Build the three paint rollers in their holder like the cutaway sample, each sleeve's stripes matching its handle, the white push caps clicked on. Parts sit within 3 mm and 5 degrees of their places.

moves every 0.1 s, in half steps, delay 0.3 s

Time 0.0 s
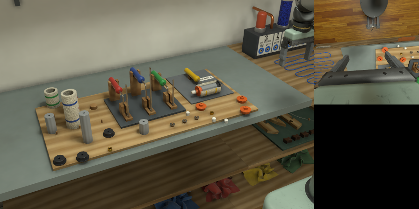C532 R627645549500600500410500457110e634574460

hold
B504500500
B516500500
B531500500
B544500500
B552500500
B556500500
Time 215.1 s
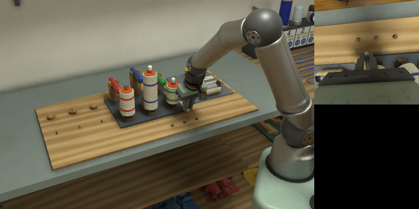C532 R528694547489596524410500457015e570583473

R437420468
R430426471
R424428474
R420432476
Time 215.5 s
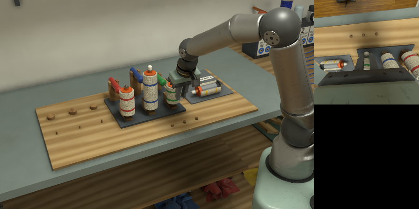C532 R518675539489596524410500457015e578580464

R417438481
R411444484
R408450488
R402458495
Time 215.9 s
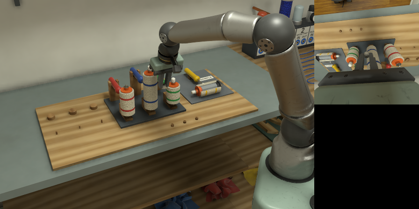C532 R501660534489597524410500457015e574582460

R402472503e422550519
R415496515e427552524
R434518523
R459528526
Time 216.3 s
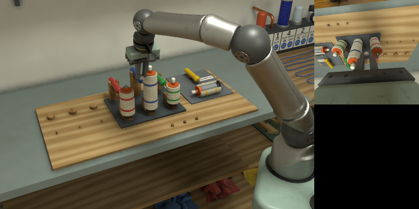C532 R481649532489597524410501457015e560589461

R481528521
R495516511
hold
R500500500
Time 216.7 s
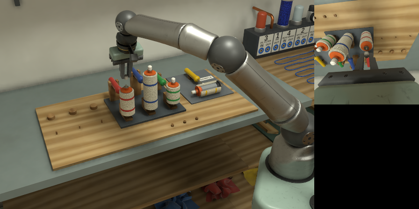C532 R468653537489597524410500457015e547599467

hold
R500502500
R500504500
R500508500
R502510500
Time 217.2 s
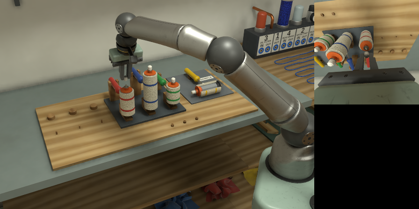C532 R468654538489597524410500457015e546600468

R502512500
R500510500
R498512500
R500512500
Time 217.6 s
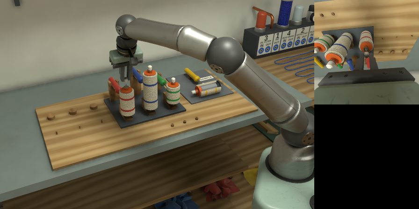C532 R468656538489597524410500457015e546600468

R500512500
R500510500
R500510500
R500512500
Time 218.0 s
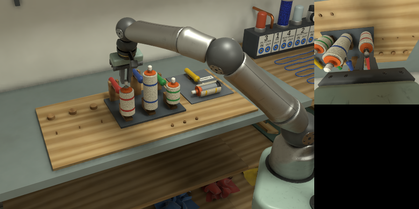C532 R468659538489597524410500457015e546601467

hold
hold
R500500502
hold
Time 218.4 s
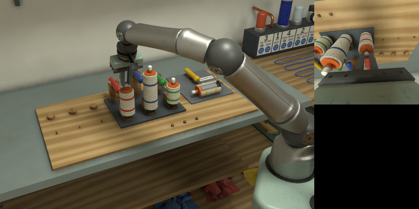C532 R468661538489597524410500457015e545601467

R500500500500500500510
R500500500500500500508
hold
R500494500496500499500
R500486500491500495500
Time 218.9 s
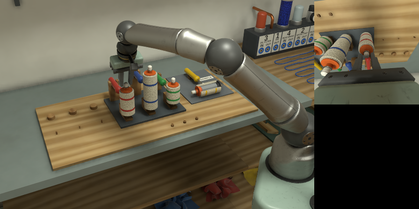C532 R468661538489597524410500457025e545601467

R500488500483500490500
R501494496474500487500
R502496498472500488500
R502496498476500489500
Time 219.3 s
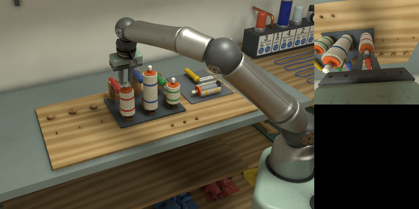C532 R468659538491598519410500457023e545601469

R500498498487500494500
hold
hold
R502500502500500500477
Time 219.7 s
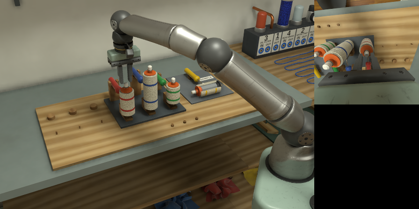C532 R468658537500600501410500457023e540606480

hold
R500500500
hold
hold
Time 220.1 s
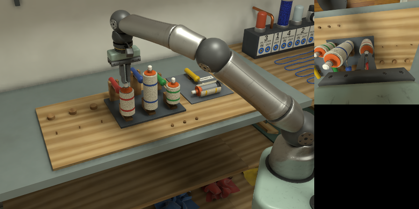C532 R469658537500600500410500457000e540606482

R500504500
R500508500
R500512500
R500516500
R498524500
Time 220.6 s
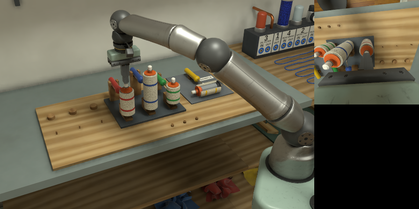C532 R469659537500600500410500457000e540606482

R498530500
hold
R498530500
hold
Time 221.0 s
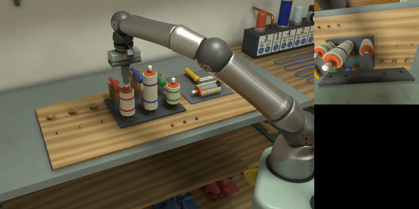C532 R469659537499600501410500457000e540606481

hold
R498526500
R498512500
R498492498
R505454493e506494499
R518416485500500500540
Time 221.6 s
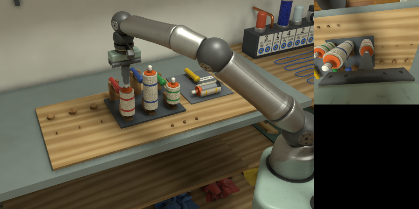C532 R469659537499600501410499457000e540606481

R536408471500500500540
R551418457500500500540
R562434447500500500540
R564450447500500500540
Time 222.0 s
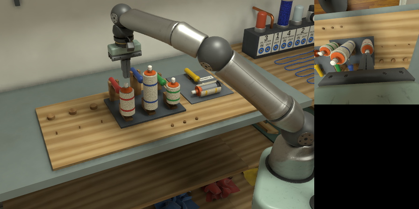C532 R470650535500600500410500457015e542604481

R551466457500500498530
R534482471
R515494488
hold
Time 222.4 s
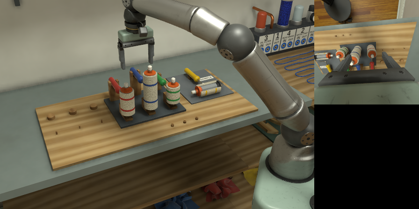C532 R483635525499600500410500457095e555592472

R500500500
Re495502495
hold
hold
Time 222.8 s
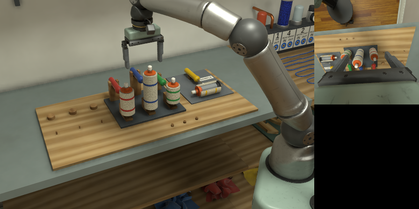C532 R487632521500600500410500457110e560588470

hold
hold
hold
hold
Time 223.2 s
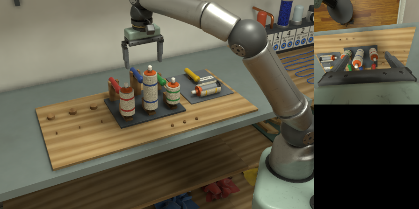C532 R487632521500600500410500457110e560589469

hold
hold
hold
hold
